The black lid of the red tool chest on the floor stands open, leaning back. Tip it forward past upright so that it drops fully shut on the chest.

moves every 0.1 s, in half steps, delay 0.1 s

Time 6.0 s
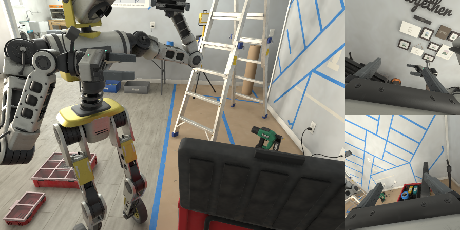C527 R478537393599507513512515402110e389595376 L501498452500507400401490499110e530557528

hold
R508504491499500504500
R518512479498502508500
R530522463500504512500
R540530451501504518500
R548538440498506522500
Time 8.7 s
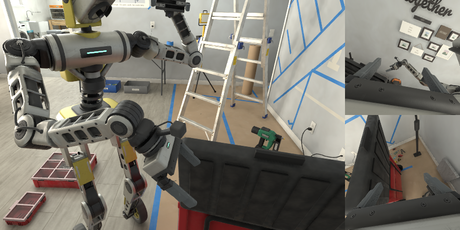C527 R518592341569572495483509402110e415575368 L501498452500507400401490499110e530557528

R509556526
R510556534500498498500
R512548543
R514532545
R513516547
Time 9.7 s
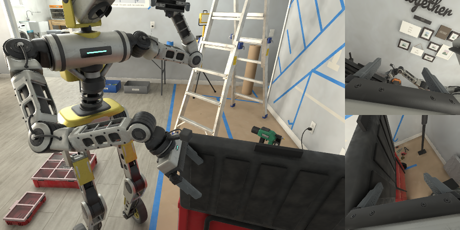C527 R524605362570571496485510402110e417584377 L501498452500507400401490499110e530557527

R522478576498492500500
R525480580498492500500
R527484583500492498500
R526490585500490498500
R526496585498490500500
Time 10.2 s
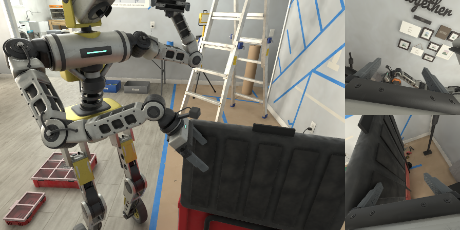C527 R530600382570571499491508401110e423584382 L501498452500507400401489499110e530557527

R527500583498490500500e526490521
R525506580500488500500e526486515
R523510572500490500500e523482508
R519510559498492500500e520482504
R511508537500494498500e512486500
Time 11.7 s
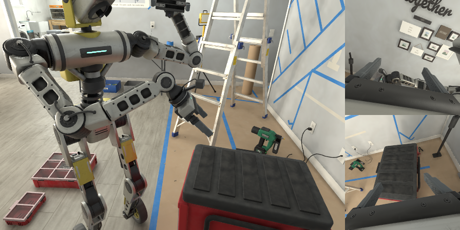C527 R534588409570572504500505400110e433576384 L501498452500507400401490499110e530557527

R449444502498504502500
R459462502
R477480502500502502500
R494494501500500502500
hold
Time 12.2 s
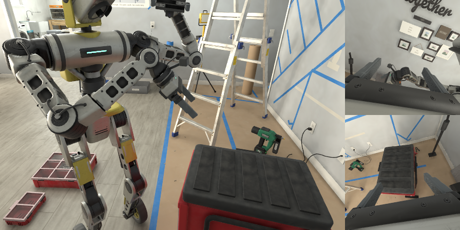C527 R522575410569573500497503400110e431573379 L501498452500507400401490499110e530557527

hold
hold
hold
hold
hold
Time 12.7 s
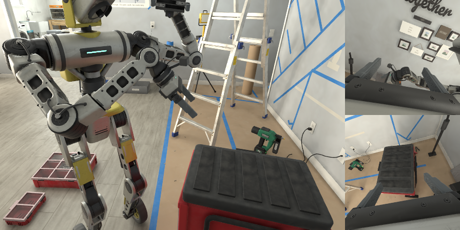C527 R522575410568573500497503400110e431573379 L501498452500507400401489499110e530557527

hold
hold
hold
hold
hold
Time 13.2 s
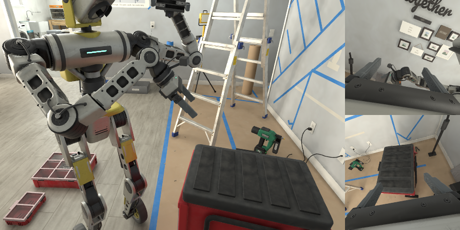C527 R522575410568573500497503400110e431573379 L501498452500507400401490499110e530557527

done
